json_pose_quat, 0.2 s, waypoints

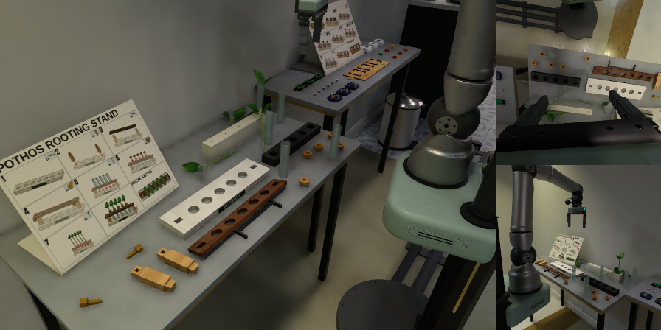R 430 -33 1209, 0 0 -100, 0 100 0, 110. Camera 142 981 1523, 35 -75 -57, -91 -42 0
{"arm": {"position": [0.430, -0.033, 1.209], "rotation": [0.000, 0.000, -1.000, 0.001], "gripper": 0.110}}

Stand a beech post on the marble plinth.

{"arm": {"position": [0.430, 0.015, 1.209], "rotation": [0.000, 0.056, -0.998, 0.000]}}
